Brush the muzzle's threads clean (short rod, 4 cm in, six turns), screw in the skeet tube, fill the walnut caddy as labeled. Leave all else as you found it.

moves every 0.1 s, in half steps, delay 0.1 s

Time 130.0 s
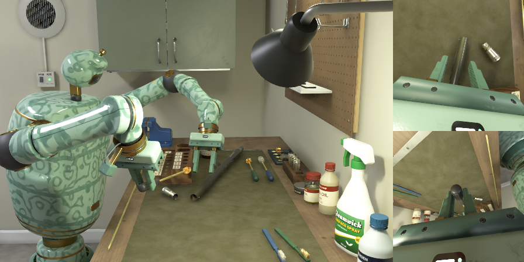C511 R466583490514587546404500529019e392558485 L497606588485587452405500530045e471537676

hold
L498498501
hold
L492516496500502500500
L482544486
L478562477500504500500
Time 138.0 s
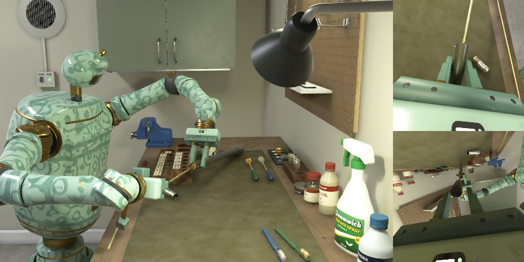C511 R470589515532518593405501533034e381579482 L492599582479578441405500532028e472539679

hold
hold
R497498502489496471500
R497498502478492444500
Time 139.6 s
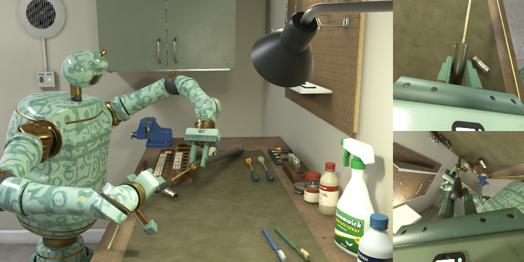C511 R470589515533511594435574514019e381581482 L492599582479578441405500532028e472539679

R498498501515504544500
R496498501531510582500
R496498501537512600500
R497498502538512601500e502488499
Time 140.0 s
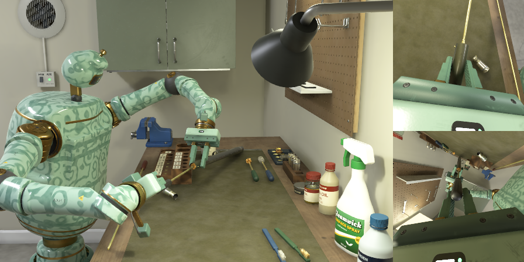C511 R470589515533511594412539526019e382580482 L492599582479578441405500532028e472539679

R498498501540514605500
R498498501540514605500
R498498501539514603500
R498498501539514603500
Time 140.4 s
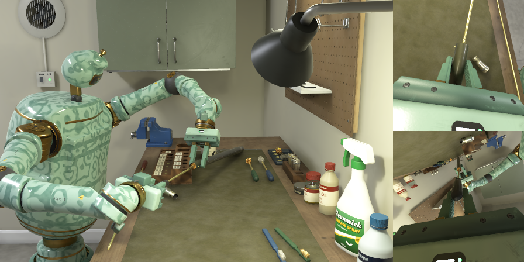C511 R470589515532512594415459534019e382579482 L492599582479578441405500532028e472539679

R498496501539516603500
R498498501540516605500e494488499
R500498500539516603500
R500498500539516603500
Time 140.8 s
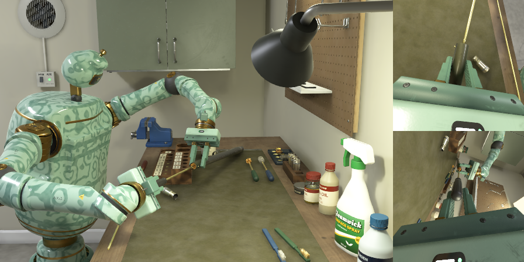C511 R470589515531512594485403517019e382577482 L492599582480578441405500532028e472539679

R500498500539516603500
R500498500536516603500
R500498500537516604500
R500498500539516603500e499486498
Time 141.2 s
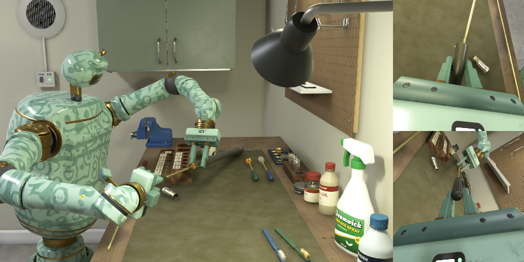C511 R470589515531511594551414494019e382576482 L492599582480578441405500532028e472539679

R500498500536516603500
R498498501537516604500
R498500501536516603500
R500498500536516603500
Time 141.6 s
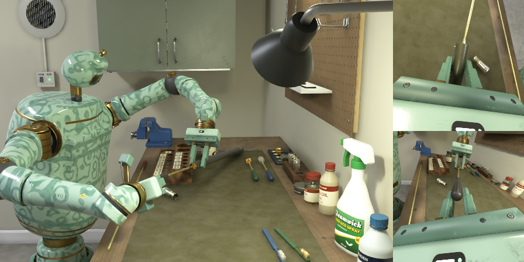C511 R470589515531511594594480471019e382574482 L492599582480578441405500532028e472539679

R500498500537516604500
R500500500536516603500
R500500500536514603500e500488500
R500500500537514604500
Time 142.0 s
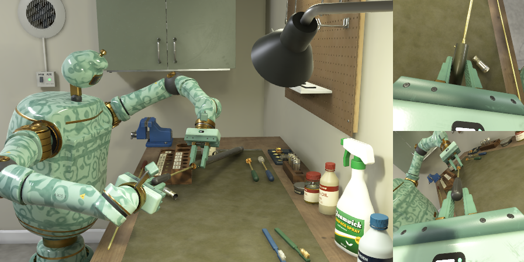C511 R470589515531511594569566470019e383572482 L492600582480578441405500532028e472539679

R498498501536516605500
R498498501535514604500
R498500501536514603500e500488500
R500500503534514597515
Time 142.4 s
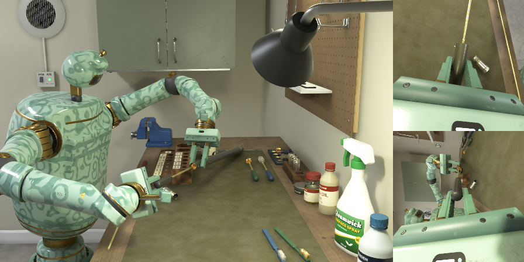C511 R470589515531511594507599486019e383570482 L492599582479578441405500533028e472539679

R500498503521508562500
hold
R498500501
R498500501497502500500
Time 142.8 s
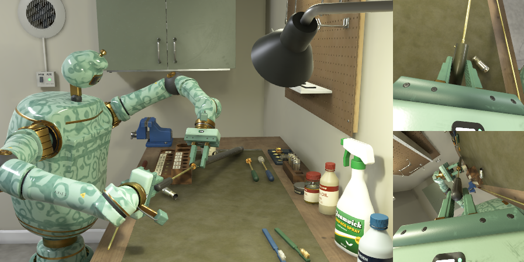C511 R470589515532511594470595499030e383569482 L492599582479578441405500533028e472539679

hold
hold
hold
R498498501483494458500
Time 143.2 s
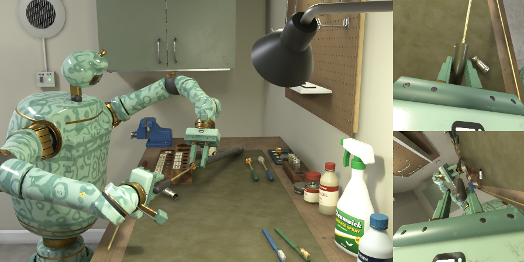C511 R470589515533512594470595499034e383569482 L492599582479578441405500532028e472539679

R497498500468488414500
R497498500461486397500
R497498500461488397500
R498498501461488397500e496500501
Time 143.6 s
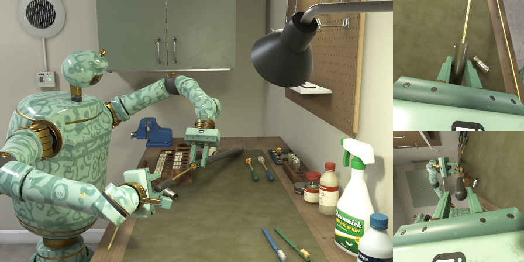C511 R470589515532512594539589475034e382571482 L492599582479578441405500532028e472539679

R498498501461488394500
R498498501461486394500
R497500500461486397500
R497498500461488397500
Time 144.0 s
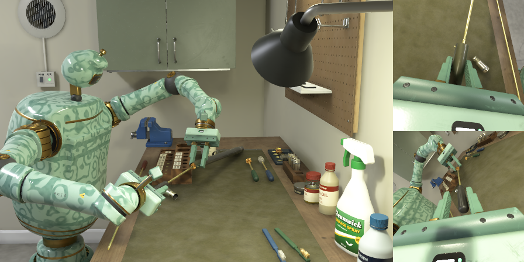C511 R470589515532511594590526466034e382573482 L492600582479578441405500532028e472539679

R496498501461488397500
R496498501461488397500
R498498501460486395500
R498498501460486395500
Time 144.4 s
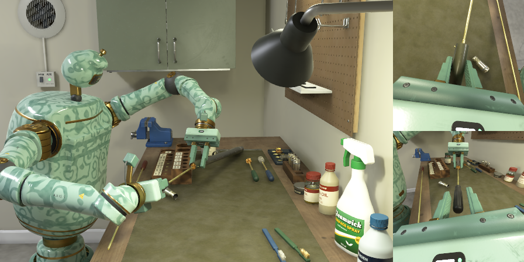C511 R470589515532512594586456476034e382575482 L492599582479578441405500533028e472539679

R498498501463488396500e502502499
R497498500463488396500
R497496500461488397500
R497498500461486397500
